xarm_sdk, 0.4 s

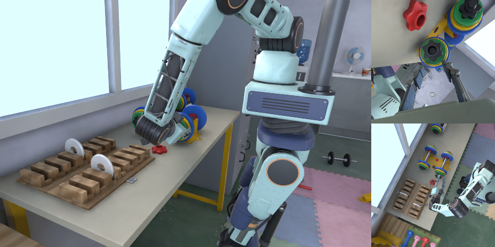R 324 72 101, 11 -96 -27, 82 -6 57, 56. Base. Camera 25 828 377, 33 -89 -31, -93 -36 5
arm.set_servo_cartesian([324.3, 72.2, 101.1, 115.1, 51.2, 26.6])
arm.set_gripper_position(343)
base.move(0.0, 0.0, 0.0)

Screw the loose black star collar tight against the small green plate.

arm.set_servo_cartesian([320.8, 70.5, 100.2, 114.4, 53.6, 24.1])
base.move(-0.1, 0.0, 0.0)
